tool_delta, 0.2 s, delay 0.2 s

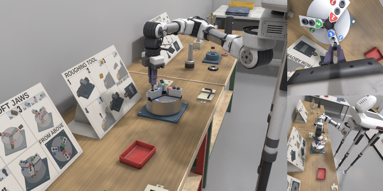R 35 518 1221, 0 100 -1, 49 -1 -87, 13. Base. Camera 688, 0 43 90, 100 1 0

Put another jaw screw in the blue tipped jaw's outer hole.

R500500502500499500487 B500500500
